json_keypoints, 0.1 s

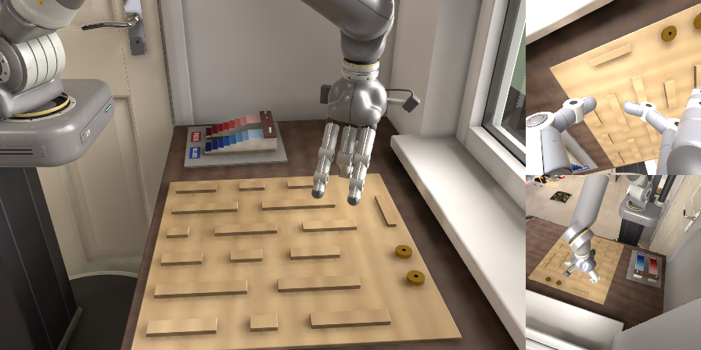R 672 -76 102, -1 0 -100, -33 -95 0, 43, tips 0 -40 165, 30 125 157, 0 26 160, -30 124 157. Camera 549 -877 548, -5 86 -50, 100 4 -2
{"arm": {"points": [673.9, -76.2, 221.6, 682.6, -46.6, 101.4, 662.2, -105.9, 101.7], "thumb": [0.0, -39.7, 164.7], "index": [30.3, 124.6, 157.2], "middle": [0.0, 26.3, 160.1], "ring": [-30.3, 124.3, 157.4]}}

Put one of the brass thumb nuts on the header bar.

{"arm": {"points": [694.5, -115.3, 219.4, 703.5, -91.9, 99.2, 683.4, -140.5, 99.7], "thumb": [0.0, -30.6, 157.7], "index": [30.3, 123.8, 158.1], "middle": [0.0, 25.4, 160.3], "ring": [-30.3, 124.1, 158.1]}}
